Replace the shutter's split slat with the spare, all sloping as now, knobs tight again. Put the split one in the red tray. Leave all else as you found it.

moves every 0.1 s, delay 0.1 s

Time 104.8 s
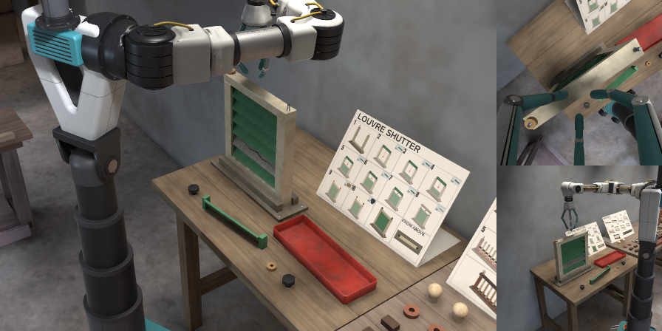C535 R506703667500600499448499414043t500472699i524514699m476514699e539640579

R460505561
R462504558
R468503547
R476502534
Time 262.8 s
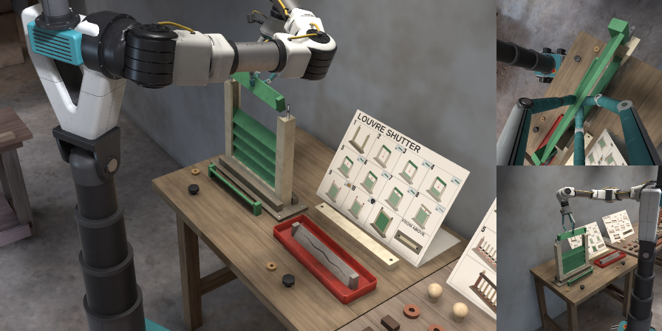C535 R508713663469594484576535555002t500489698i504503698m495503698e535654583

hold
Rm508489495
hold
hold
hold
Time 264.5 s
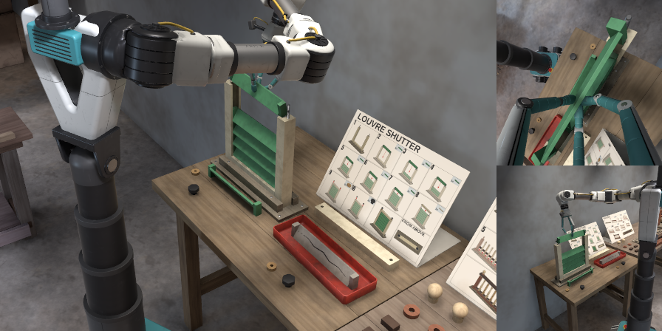C535 R509719664469594485577534554002t500488698i504502698m495502697e535656583

R501503498t501518493i491486494m506489496
R500502498498500500500
R498503499497500498500
R497503500497499497500
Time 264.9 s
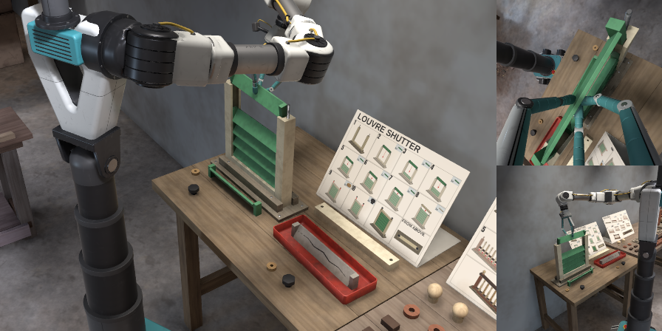C535 R510720664466593483576537553002t500488698i504502698m495502697e534657584

R497502500497498499500
R498502500495498502500
R500504501493499506500t501519493i491487494m505488496e490494519
R501506503492500509500e487493525
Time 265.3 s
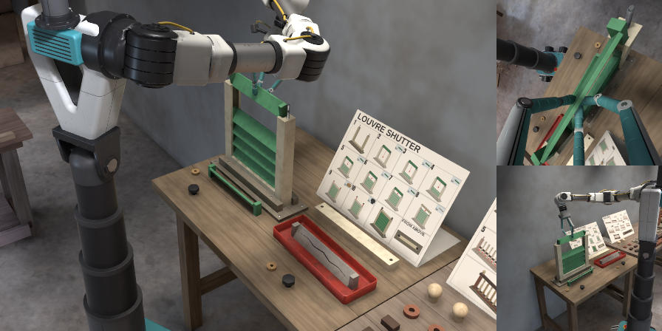C535 R510721664467592479575540553002t500488698i504502698m495502697e533657587

R502506503492500509500t500516495i485491493m515492493e486493523
R501503502495500507500e489496517
hold
Ri485489492
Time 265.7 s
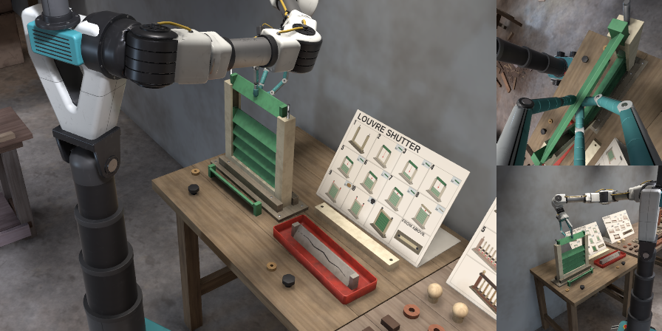C535 R510723665458586471571551549002t500489698i504504698m495504697e529655594

hold
hold
Rt500511496i489492494m511493495
Rt500504499i496497499m504498499
R497498499t500499500i501500500m499500500
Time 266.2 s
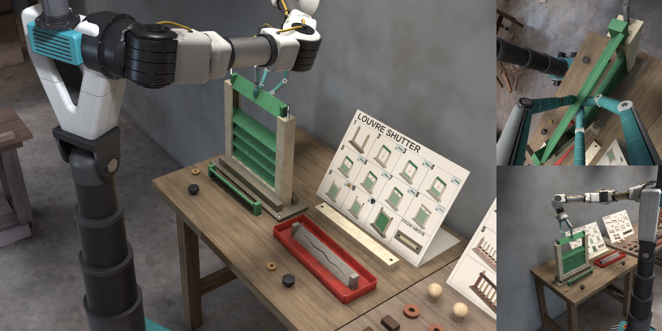C535 R510723665458586471570551549002t500489698i504504698m495504698e528655594

Rt500499500i501500500m499500500
Rt500498500i501500500m498500500
Rt500498500i502501500m498501500
Rt500496500i503501500m497501500
Rt500498499i504501499m497501499
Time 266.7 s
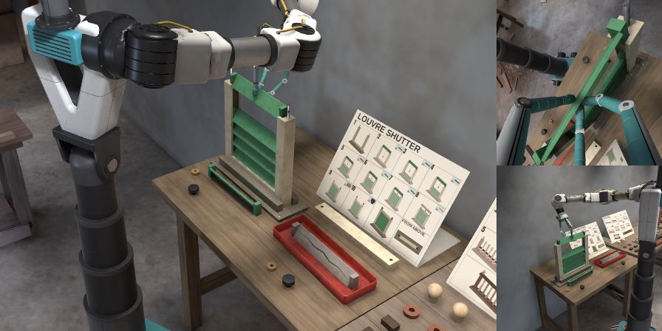C535 R510723665458586471571551549008t500486699i506505698m493506698e528655594

Rt500501500
Rt500502500m499500500
hold
hold
Ri499499500m501499500
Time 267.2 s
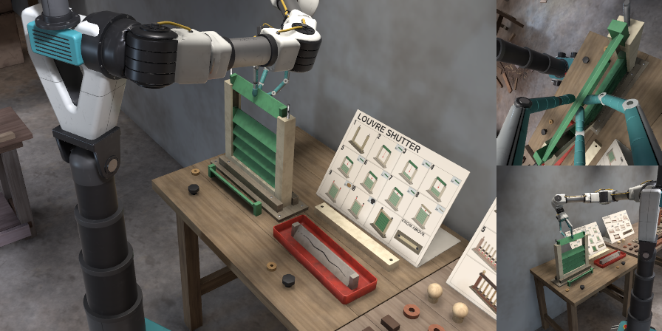C535 R510723665458586471571551549013t500485699i510507698m490507698e528655594

R496498497t500494500i509504501m492504501
R493498495t500487500i517508501m484508501
R491498494t500482501i525512501m476512501
R490499493500500499500t500482500i522511500m479511500
R490500494t500482501i522512500m479510500
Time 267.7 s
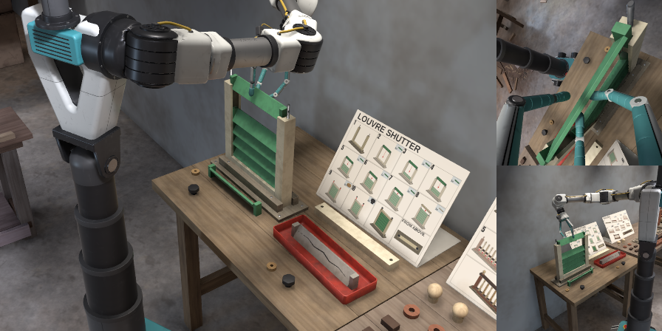C535 R509723664458586471571551549044t500473699i525515699m476515699e529655593

R490500494t500483500i522512499m480510499
R490500493t500483500i517510499m478511498
R490500493t500483500i509505500m478511498
R490501493t500483500i507504501m478511498
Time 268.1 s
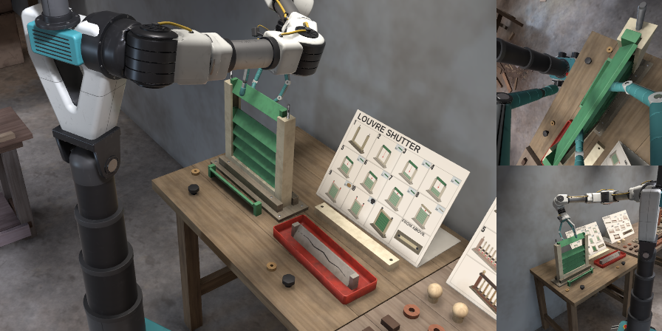C535 R506723662458586471571551549100t500450699i552530698m449529698e530656591

R490501493501500499500t500483500i511505501m491505501
R490502494t500483500i517507501m496503502
R490503494t500483500i521508499m497503502
R493511496t500486500i519508499m493504502
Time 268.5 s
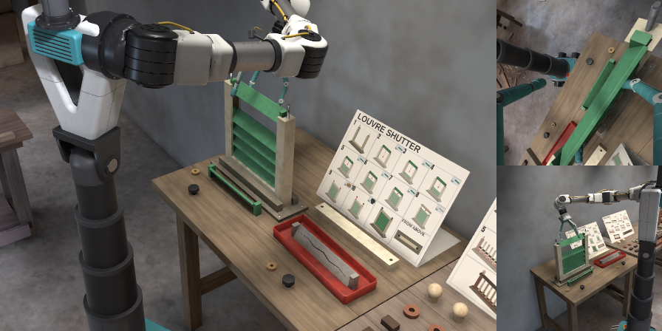C535 R504724660459587472571550549140t500427700i565540699m431540698e532656588

R496520498i510504499m493503501
R499529500i498499501
R500533500i492496501m499500500
R501528500i492496501m501499500
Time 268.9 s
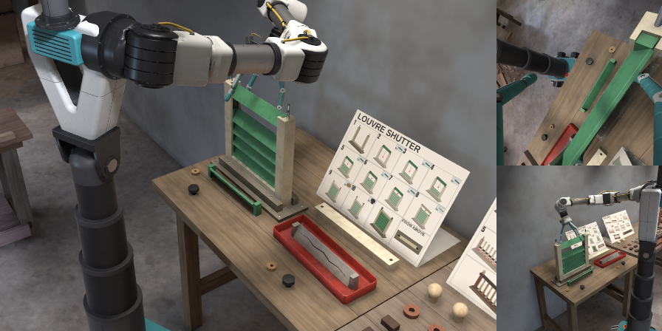C535 R502730659459587472571550549168t500413700i582547699m423545700e531659588

R500519500m502498500
R500511501
R500507501m501499500
hold
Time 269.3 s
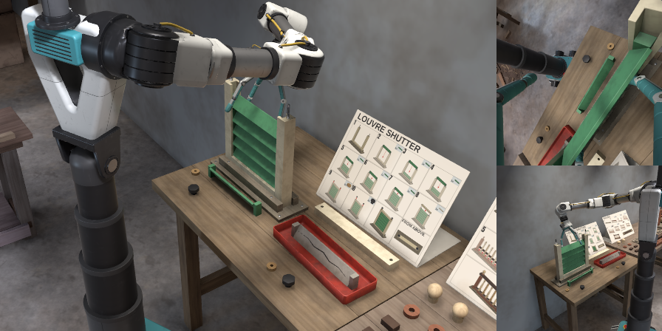C535 R503738660459587472571550549161t500413700i575543699m425544700e530663588

hold
hold
hold
R501495501
R503489503e500492504
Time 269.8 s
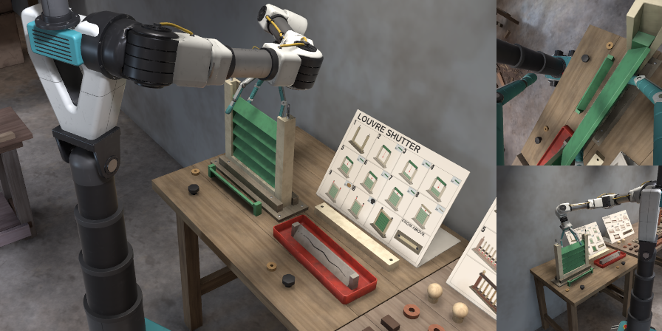C535 R503739660459587472571550549160t500413700i574543699m425543700e529664589

R508480506e499488509
R510473508500499500500t500502500i497499500m502499500e499483508
R508467506504494500500t500508500i493496500m507496500
R500466501509485500500t500512500i490494500m510494500
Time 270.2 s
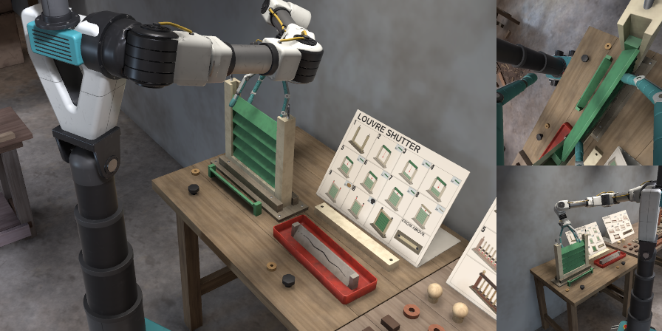C535 R506733662459587472571550550157t500415700i573542699m426543700e529660590

R484476490518471499500t500511500i490494500m510494500
R468490478525457498500t500511500i490494500m510494500
R457504471528447497500t500511500i489494500m510494500
R454513469527442496500t500511500i489494500m510494500
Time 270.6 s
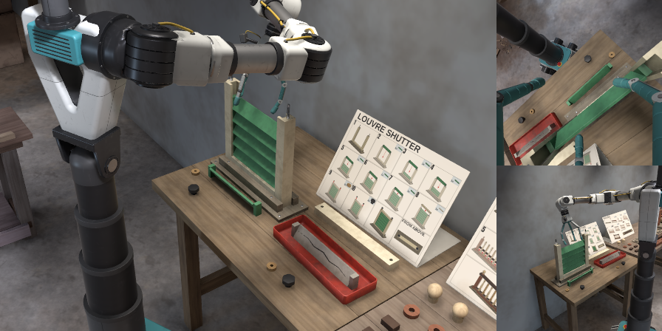C535 R502727659469593478549535580127t500430700i560535699m439535700e534657585

R458522472524440494500t500511500i489494500m510494500e509512473
R464530476522439492500t500511500i489494500m510494500
R472539482519438490500t500511500i490494500m510494500
R479547486516438488500t500512500i490494500m510494500
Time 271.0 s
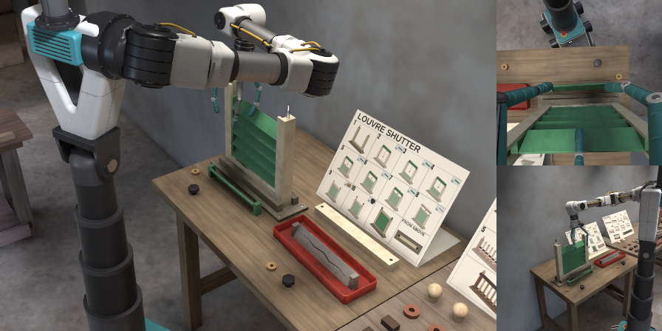C535 R490735651488599491486508599096t500445700i546527699m452527700e537661575

R484553491513438485500t500512500i490494500m510494500
R487557493510437483500t500512500i490494500m511494500e494519498
R489558494507437481500t500512500i490494500m511494500e492517504
R490559494504437479500t500512500i490494500m511494500e490517507
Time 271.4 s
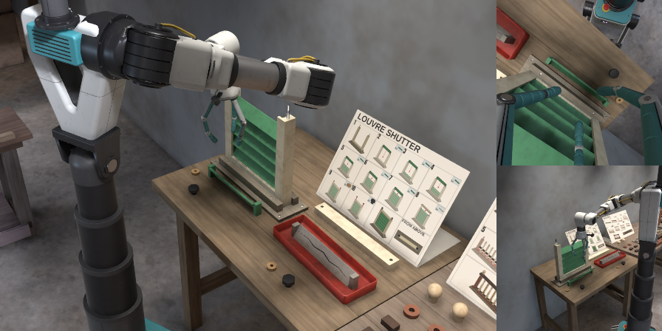C535 R487753649507600504425503566067t500460700i534520699m465520700e536668573

R490560494501438476500t500512500i490494500m511494500e486518513
R490560494499439474500t500513500i490494500m511494500e483518518
R491560494496441472500t500502500i499499500m502499500
R491558495493444472500t500506498i493496498m507496498
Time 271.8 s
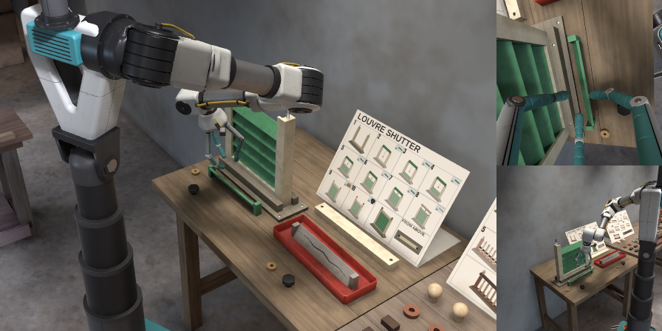C535 R486773648527595517404527503036t500476700i521512699m478512700e531674578

R493548496493454476500t500503500i498499500m502499500
R494535497494466481500t500505500i496498500m504498500e481516515
R497519498497480488500t500499501i501500501m500500501e489512505
R498509498t500506498i491495497m510494497
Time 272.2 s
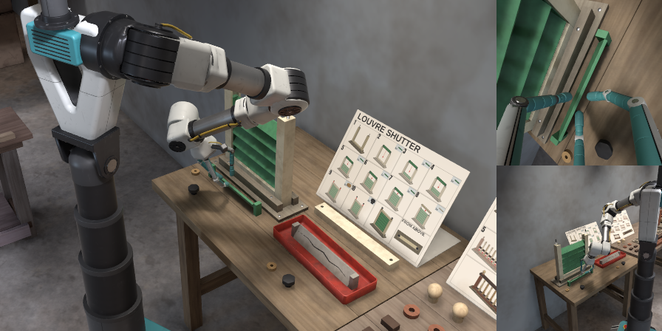C535 R484788648540588527425548455029t500480699i518511699m481511699e523680586

Rt500501500i499499500m502499500
Rt500505499i495498499m505497499
Rt500498501i503502502m496502502
hold
hold
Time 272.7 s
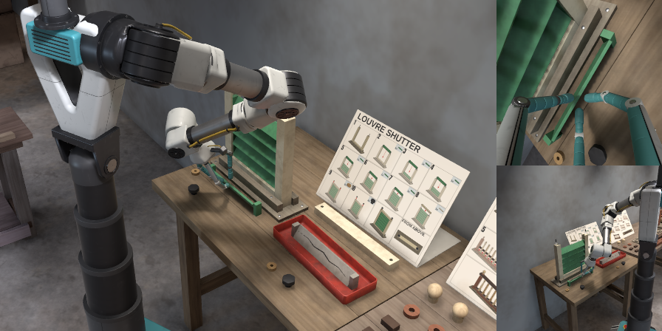C535 R484790647542586529429550451020t500483699i514509698m486508699e522682586

R501504502499499500500
R504511504499498501500
R509521507e498513490
R512528509e496519487
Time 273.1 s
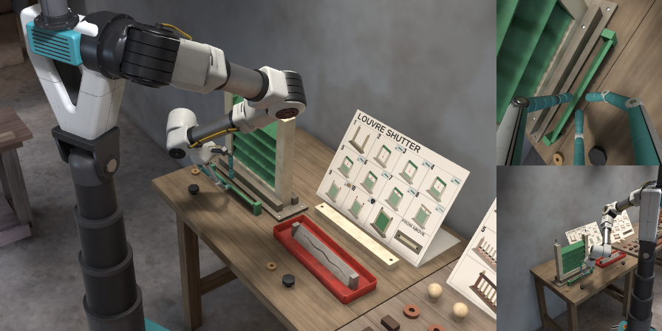C535 R485791648541587528429550450025t500481699i516510699m483509700e522682586

R512525507e495518489
R508517505
R503508503
hold
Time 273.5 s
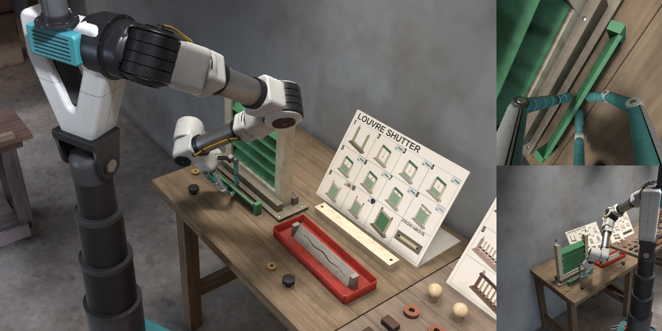C535 R489799651540587528429549449025t500481699i516510699m483509700e520687583

hold
Rt500502500i498499500m503498500
Rt500508500i493496500m505497500
Rt500510500i491495500
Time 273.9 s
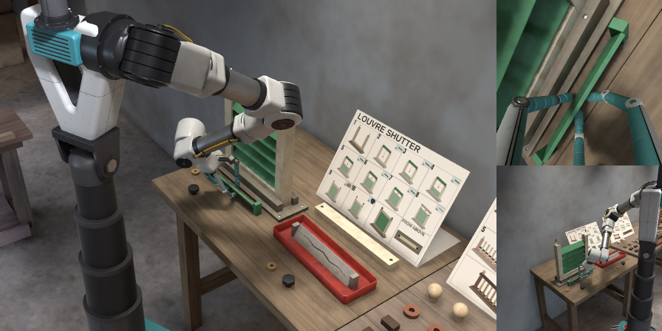C535 R489800651540587529429549449023t500482699i515509699m485509700e520688583

Rt500505500i496497500m505497500
Rt500501500m501499500
Rt500506498i494495497m508495497
Rt500512495i485491493m515491493
Rt500516494i480488491m520489491
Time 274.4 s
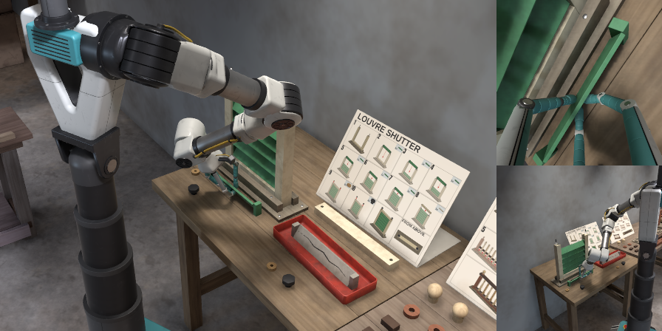C535 R489800651540587529429549449010t500488700i509506699m490506700e520688583

Rt500516493i486489493m513490493
R499499500t500517494i487488494m513488494
Rm512488494
Rt500515495i488487494
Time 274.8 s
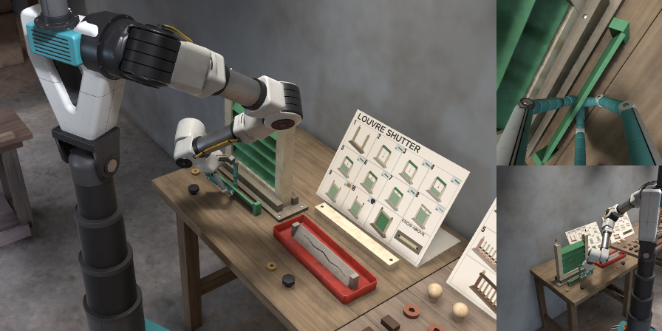C535 R489800651540587529429549449002t500490698i504505697m495505697e520688583

hold
hold
Rt500516494i488487493m511488494
hold
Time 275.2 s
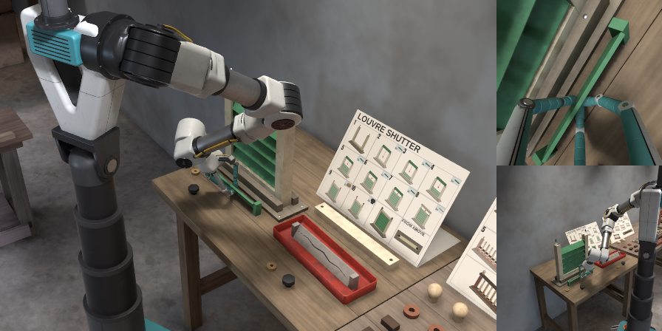C535 R489800651540587529429549449002t500490699i504504698m495504698e520688583

R500499500i489486493m510487494
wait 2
R499492500i485490493m515490493
R499484500
R498468499
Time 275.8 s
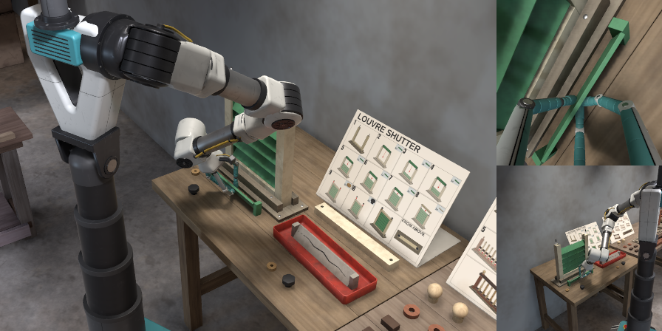C535 R490800651540587529429549449002t500489699i504504698m495504698e520688583

R496455497501503501500
R492441495504517509500
R488435492508533518500e522482479
R484430490510546524500e521486475
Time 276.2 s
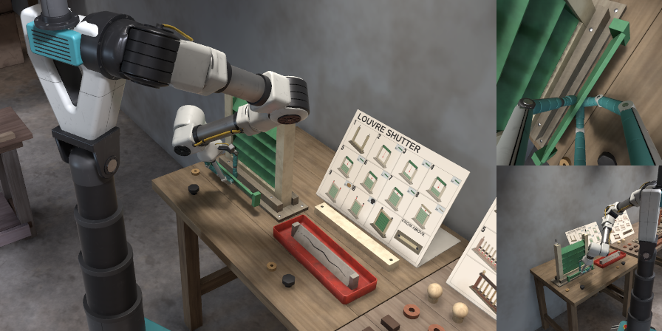C535 R489788650539588528426548454002t500490699i504505698m495505698e524683581

R482430487510553526500e518490474
R480430486508557526500e514493477
R480430485506559525500e511494481
R480430486503560523500e509494487
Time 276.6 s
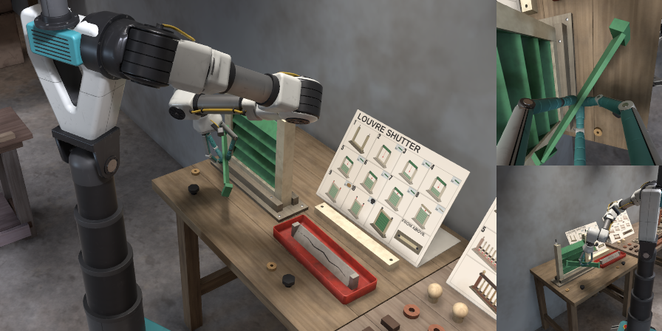C535 R483765646526594520403525508002t500490699i504505698m495505698e531679573

R481431486500560522500e507493492
R484433489497562521500e506491496
R490435493495564520500e506489498
R501440501492565518500e508482501
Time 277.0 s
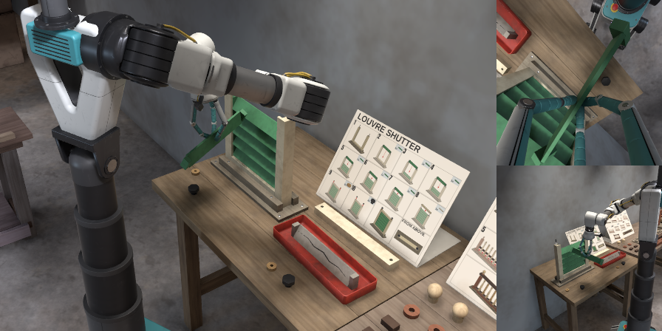C535 R476743641510599510428500569002t500490699i504505698m495505698e533677570

R512445509489565516500e513470502
R525451519486565514500e512467505
R536457527484565513500e509470506
R545463533482564511500e507468509
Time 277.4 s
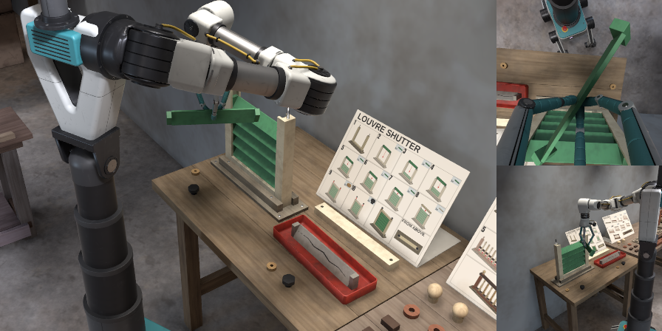C535 R478725642493600498494501600002t500490699i504505698m495504698e536669571

R551468537480561509500e505466514
R553473539480556507500e501468520
R551480538481548505500e498467523
R546490534487533503500e495475524
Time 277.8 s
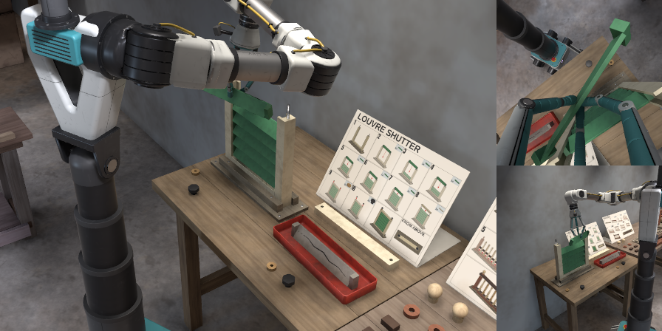C535 R493714653476596487558525578002t500490699i504505698m495504698e538659576

R541500528e494482521
R530507521e493496516
R521510514e495499511
R510508507500500499500e496503506
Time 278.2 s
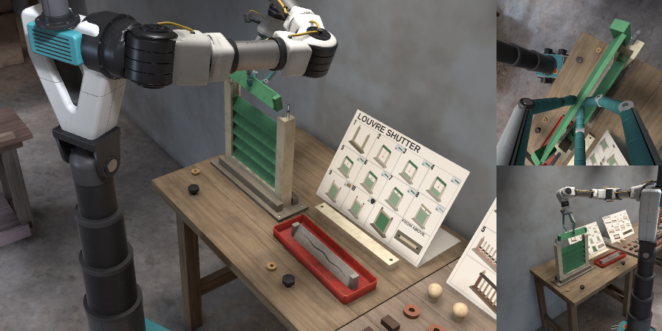C535 R507713663468593484576535554002t500490699i504505698m495504698e536652583

hold
hold
hold
hold
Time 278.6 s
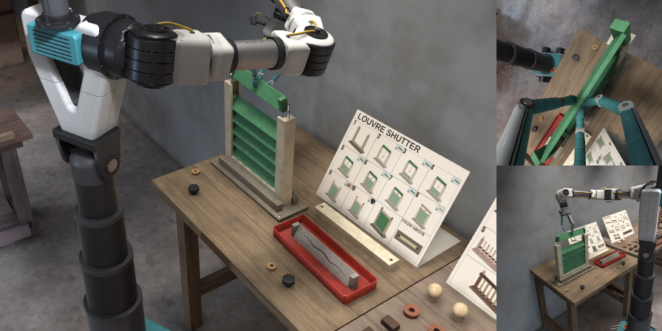C535 R510715665469594483576535554002t500490699i504505698m495505698e535653584

hold
R499502499501499500500
R499505498501499501500
R499507498501499501500
R498507499501499501500
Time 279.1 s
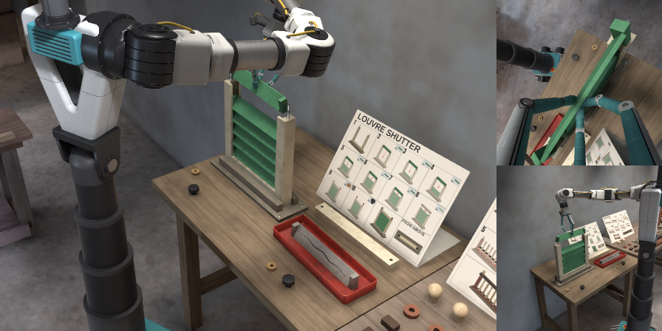C535 R510716665469594484576535555002t500490699i504505698m495505698e535653584

R498505499501500501500
R497503499500501501500
R499503499499501503500
R500505499498501505500
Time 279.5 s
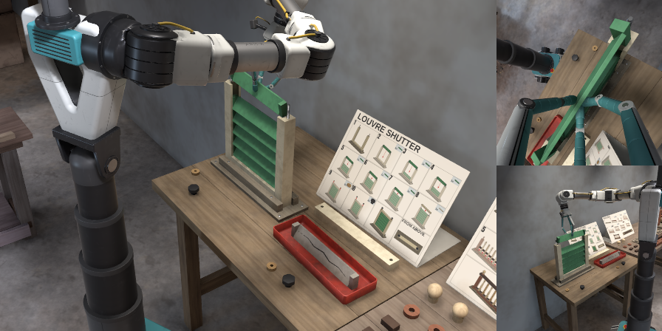C535 R510718664467593485575535556002t500490699i504505698m495504698e535654583

R501504499498500504500
R501503498498500502500
R500502498497500499500
R498503499497500498500
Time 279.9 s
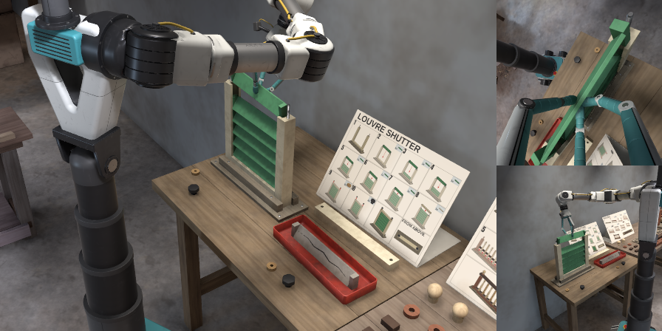C535 R510720664463591483574540554002t500490699i504505698m495505698e534655584

R497502500497499498500
R497502500498498499500
R499502501496499502500
R501504502493499506500
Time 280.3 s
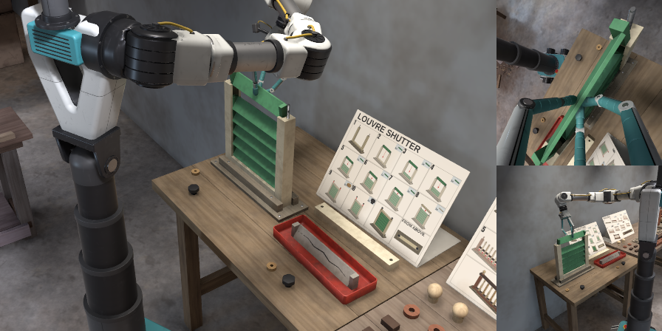C535 R510721664465591479574541554002t500490699i504505698m495505698e533656586

R502505503491500509500e483500527
R502505503492500509500e484497525
R501503502495500507500e488496518
hold
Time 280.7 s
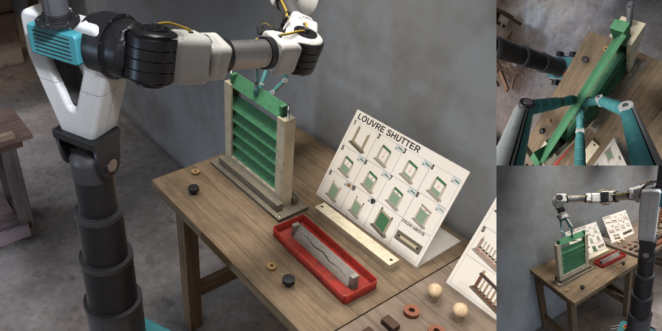C535 R510723664458586472570551550002t500490699i504505698m495504698e529656593

hold
hold
R498498500500500499500
hold
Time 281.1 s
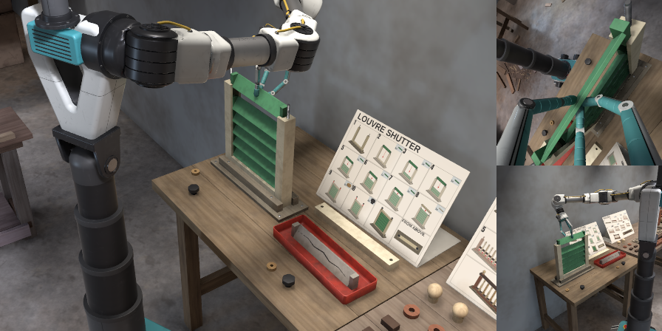C535 R510723665455584470568554549002t500490699i504505698m495505698e527655595

hold
R498499499500500500500t500508497i493494496m508495496
Rt500501500i500500501m500500501
Rt500499500i501500500m499500500e500495501
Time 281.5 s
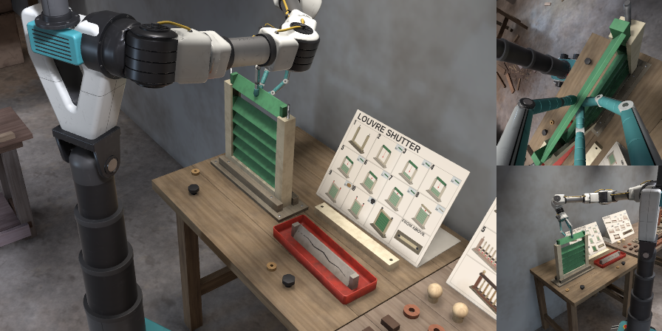C535 R510723665455584470568554549003t500490699i504505698m495505698e527655595

R498498499t500498500i501500500m499500500
Rt500498499i502500499m498500499
Rt500498500i502501500m498501500
Rt500497500i504502500m496502500
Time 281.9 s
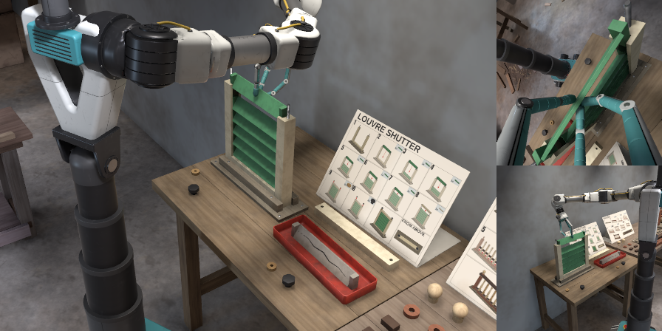C535 R510723665455584470568554549008t500487699i506506698m493506698e528653595

Rt500498500
Rm498501500
hold
hold
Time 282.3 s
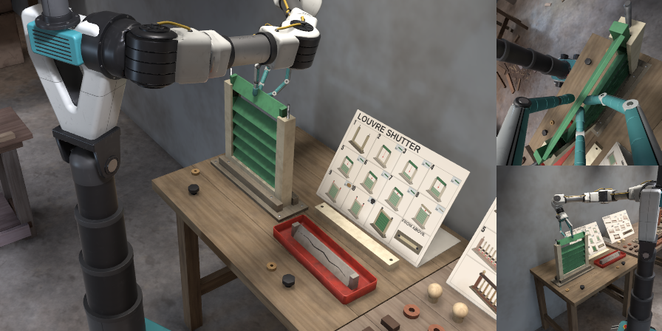C535 R510723665455584470568554549015t500485699i510508698m490508698e528653595

Ri499499499
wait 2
Ri499499500m501499500
hold
R497498498i499498500
hold
Rm500499499
hold
Rm500498499
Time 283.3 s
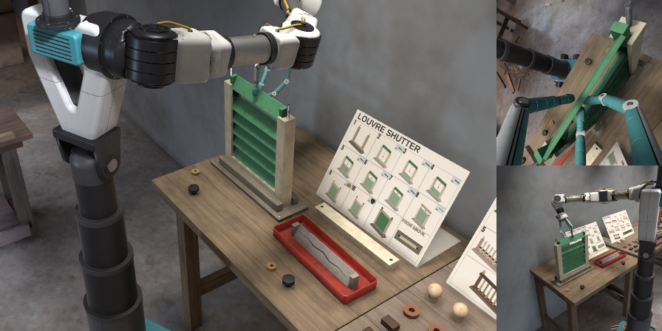C535 R510723664455584470568554549014t500485699i509509698m490509698e528653595

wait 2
R495498497t500494501i509501501m492501501
R492498495500500499500t500488501i517504501m484505501
R490498494t500483501i525508501m477509501
R490499493501500498500t500482500i528510500m474511500
R490499493t500482500i528511499m473512499
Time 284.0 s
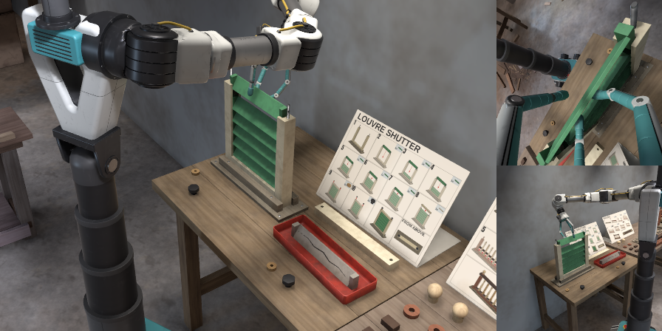C535 R508723663456584470569554549051t500470700i528517699m472516699e529654593

R490500494501501498500t500483500i526512498m476512499
R490500494t500483500i524512497m489508500
R490500494500501498500t500483500i519511497m495505501
R491500494t500483499i507506500m493505501
